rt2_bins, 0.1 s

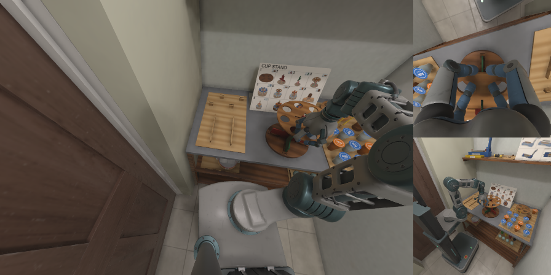R 346 -289 201, 7 -5 -100, 94 33 6, 37, tips 0 -24 155, 24 0 156, 0 32 157, -32 0 158. Base. Camera 10 161 732, 54 -1 -84, -2 -100 0

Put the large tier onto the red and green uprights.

0 128 128 124 128 128 129 220 128 128 128 128 128 128 128 128 128 128 128 128 128 128 128
